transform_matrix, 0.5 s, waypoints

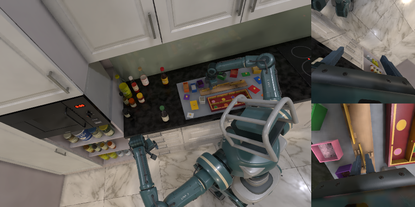R 509 -257 52, 0 0 -100, -91 42 1, 14. L 336 421 205, 0 0 -100, 0 100 0, 110. Base. Camera -18 378 1118, 55 -17 -82, -57 -80 -21
right matrix: -0.421 -0.907 -0.004 0.509 -0.907 0.421 0.004 -0.257 -0.002 0.005 -1.000 0.052; gripper: 0.014
left matrix: -1.000 0.000 -0.001 0.336 0.000 1.000 0.000 0.421 0.001 0.000 -1.000 0.205; gripper: 0.110
base: 0.000 0.000 0.000

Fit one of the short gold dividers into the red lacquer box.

right matrix: -0.421 -0.907 0.004 0.512 -0.907 0.421 0.000 -0.255 -0.001 -0.004 -1.000 0.044; gripper: 0.002
left matrix: -1.000 0.000 0.000 0.336 0.000 1.000 0.000 0.421 0.000 0.000 -1.000 0.205
